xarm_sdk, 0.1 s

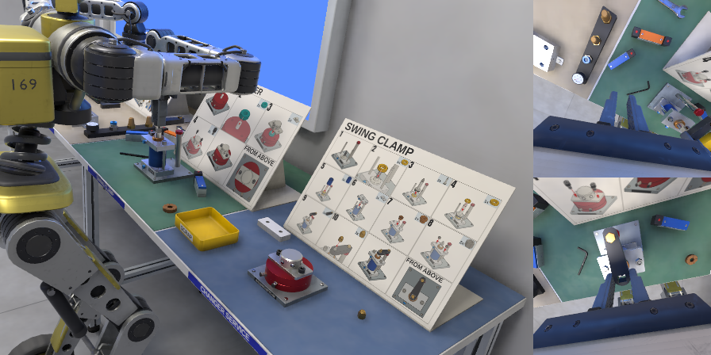R 291 93 158, 0 0 -100, 3 -100 0, 26. L 311 320 198, -1 1 -100, 34 -94 -1, 19. Base. Camera -252 -1067 567, 58 71 -40, 80 -58 12
right.set_servo_cartesian([290.9, 93.1, 158.0, -180.0, 0.0, 1.7])
right.set_gripper_position(202)
left.set_servo_cartesian([310.7, 319.6, 198.2, -179.6, 0.2, 19.8])
left.set_gripper_position(143)
base.move(0.0, 0.0, 0.0)

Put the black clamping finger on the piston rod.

right.set_servo_cartesian([291.7, 92.6, 155.9, -179.8, -0.2, 1.8])
right.set_gripper_position(0)
left.set_servo_cartesian([310.6, 319.6, 198.2, -179.7, 0.2, 19.8])
base.move(-0.2, 0.0, 0.0)
